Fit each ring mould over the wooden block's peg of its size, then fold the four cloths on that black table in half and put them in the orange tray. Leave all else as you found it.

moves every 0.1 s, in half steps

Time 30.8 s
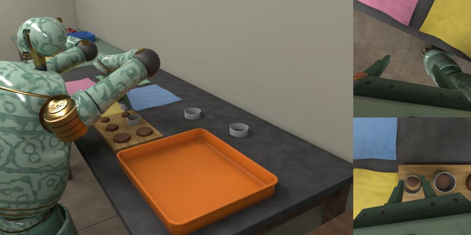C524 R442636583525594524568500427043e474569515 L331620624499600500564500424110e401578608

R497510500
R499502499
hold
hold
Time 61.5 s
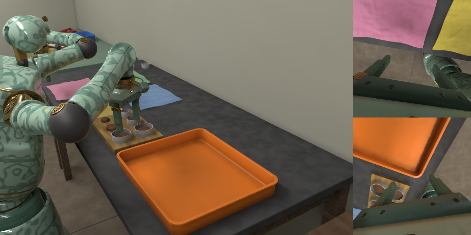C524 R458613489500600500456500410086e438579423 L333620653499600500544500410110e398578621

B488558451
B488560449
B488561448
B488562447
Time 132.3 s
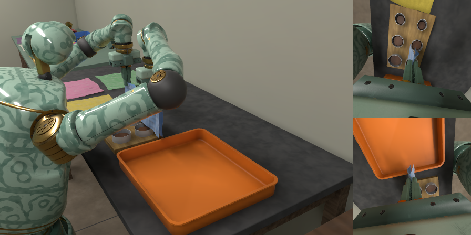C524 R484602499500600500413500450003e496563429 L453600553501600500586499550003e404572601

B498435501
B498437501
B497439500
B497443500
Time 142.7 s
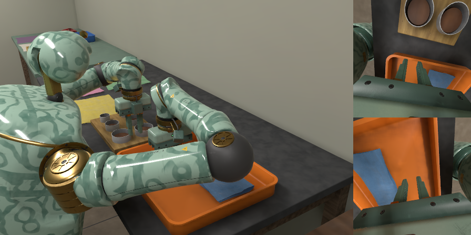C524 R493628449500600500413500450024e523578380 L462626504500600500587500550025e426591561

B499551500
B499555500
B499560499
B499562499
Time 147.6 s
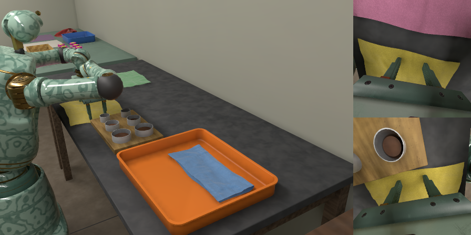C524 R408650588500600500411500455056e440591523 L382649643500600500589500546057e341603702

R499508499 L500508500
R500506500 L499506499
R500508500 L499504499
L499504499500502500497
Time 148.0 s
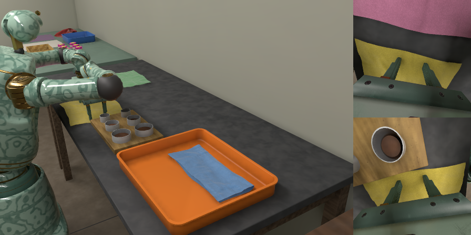C524 R408651588500600500411500455056e440591523 L383650643501600501589499546057e341604702

L499504499500502500509
L499504499499500501500
hold
hold
hold
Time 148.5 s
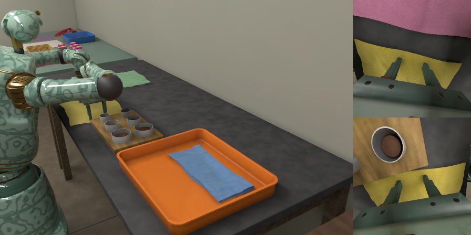C524 R408651588500600499411500455056e440591523 L383650643501600501589499546056e341604702

R500508500501500499497 L500506500499500501497
L500508500
R500508500501500499497 L499508499499500501497
hold
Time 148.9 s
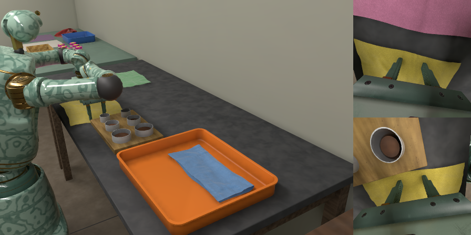C524 R407651587500600499411500455051e440591523 L383650643502600501589498546051e340604702

R503508500501500499497 L497508500500500503497
hold
R504508502501500499497 L499508499499500501497
hold
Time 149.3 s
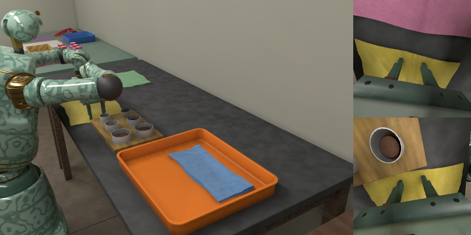C524 R407651587500600500411499455047e440591523 L383650643502600501589498546047e341604702

R504508502501498499497 L497508500499500501497
hold
R501508501501500499497 L499508499500500503497
hold
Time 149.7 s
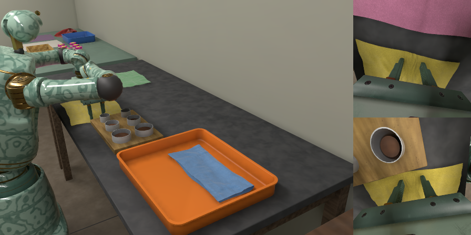C524 R407651587500600500411499455043e440591523 L383650643501600501589498546043e341604702

R503508500501500499497 L499508499499500501497
hold
R504508502501500499497 L497508500499500501497
hold
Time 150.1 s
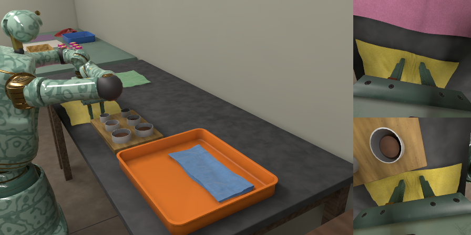C524 R407651587499600500411499455039e440591523 L383650643502600501589498546039e340604702

R503508503500500500497 L499508501500500503497
hold
R503508500501500499497 L499508499499500501497
hold
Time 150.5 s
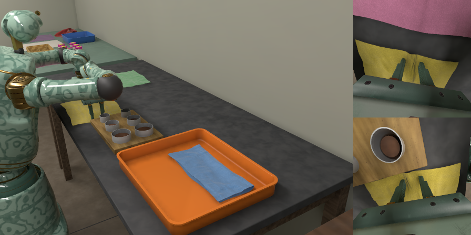C524 R407651587500600500411499455035e440591523 L383650643502600501589498546034e341604702

R501508501501500499497 L497508500500500503497
hold
R504508502500498500497 L497508500499500501497
hold
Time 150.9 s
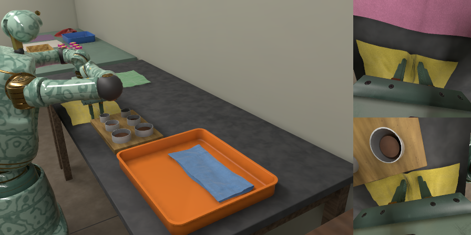C524 R407651587499600500411499455030e440591523 L383650643502600501589498545030e340604702

R503508500501500499497 L497508500500500503497
hold
R501508501501500499497 L497508500499500501497
hold
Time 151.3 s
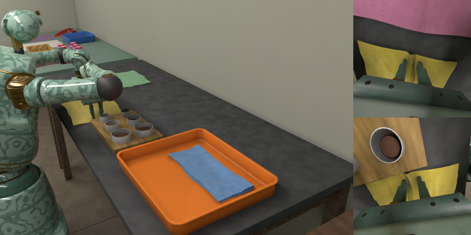C524 R407651587500600500411500455026e440591523 L383650643502600501589498545026e340604702

R501508501500500500497 L497508500500500503497
hold
R504508502501500499497 L500508500499500501497
L499508499499500501500
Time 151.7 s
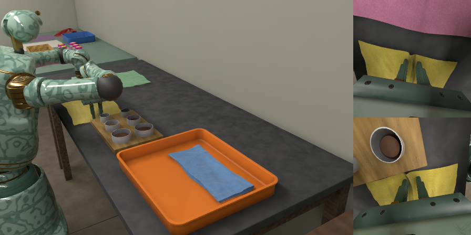C524 R407651587499600500411499455022e440591523 L383650643501600501589498545022e340604702

R501508501501500499497 L497508500500500503497
hold
R504508502500500500497 L497508500499500501497
hold
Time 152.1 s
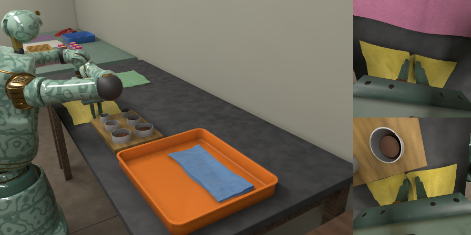C524 R407651587500600500411499455018e440591523 L383650643501600501589499545017e341604702

R503508500501500499497 L497508500499500501497
hold
R501508501501500499497 L497508500500500503497
hold
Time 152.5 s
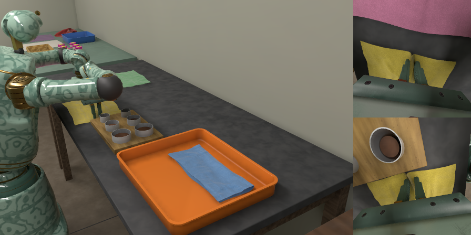C524 R407651587500600500411500455013e440591523 L383650643501600500589498545013e340604702

R504508502500498500497 L500508500500500503497
hold
R504508502501500499497 L497508500499500501497
hold
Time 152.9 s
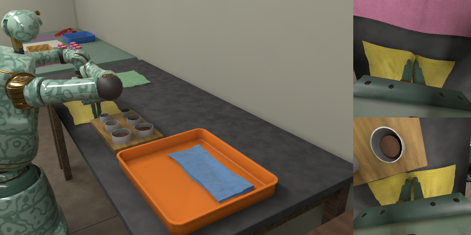C524 R407651587499600500411499455008e440591523 L383650643501600501589499545006e341604702

R501508501500500500497 L497508500499500501497
hold
R500508500500500500497
hold
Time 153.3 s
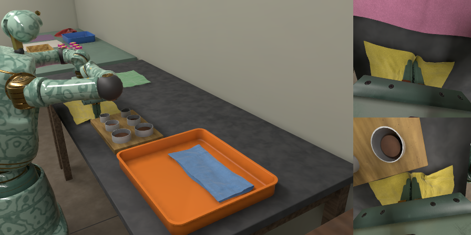C524 R408651588500600500411500455002e440591523 L383650643501600500589499545003e340604702

hold
R500504500500500500505 L500502500501500501505
R500498500 L500496500
R500488500 L500488500
R499480499 L497480500
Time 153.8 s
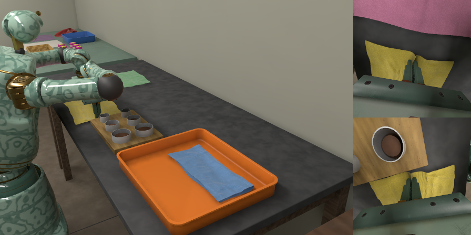C524 R408650588500600500411499455002e440591523 L383649643501600501589499545003e341603702

R499472499 L497472500e500492500
R499468499 L500468500
R499464499 L500462500
R499458499 L500458500
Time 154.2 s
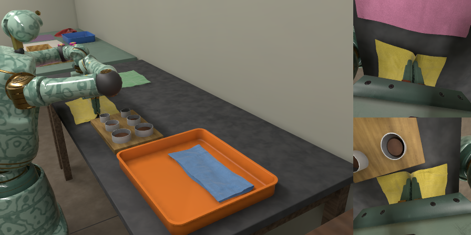C524 R408643588500600500411500455002e440587522 L383642643501600501589499545003e341600701

R499452499 L500452500
R500448500 L499448499
R500444500 L500444500
R499442499 L499442501
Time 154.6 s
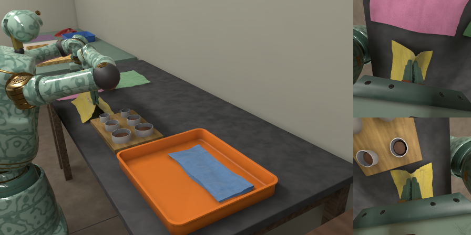C524 R408631588500600500411500455002e439580522 L383630643501600501589499545003e342592701

R499440499 L500440500
R500440500 L500438500
R505442503 L505442503
R512444508500498500500 L512444508
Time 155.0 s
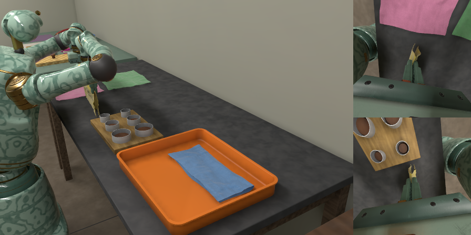C524 R408618588500600500411500455002e437573522 L383617644501600501589499545003e342583700

R523450514 L520448514499498501500
R533456522500498500500 L527456518
R540464526 L534466523500498500500
R542472529499498499500 L537472526
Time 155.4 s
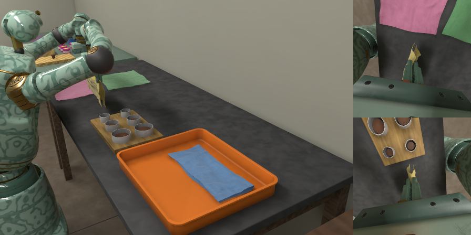C524 R415608592499600500411499454002e435567523 L389607648500600500589500546003e342575698

R542480529500496497500 L538480525500498500500e508486491
R541486528501496499500 L537486523500496500500e510492491
R538488525 L534488523
R534488523 L529488520501498499500
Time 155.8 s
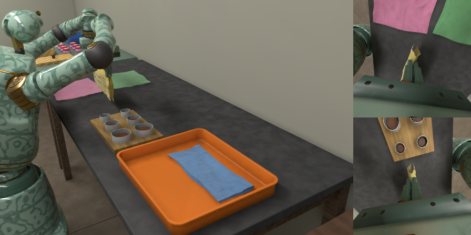C524 R425605599499600500412499452002e434564528 L397603653499600500588501548003e344572696

R529488520500498500500 L525490516
R525492516 L522492515
R520494514501498499500 L519494512500498500500
R516494512 L514494509
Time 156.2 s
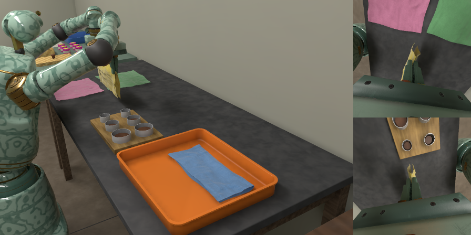C524 R431603603500600500413500451002e433562531 L403602657499600500587500549003e345570694

R512494508 L511494506
R508496506 L507496505
L504498502
hold
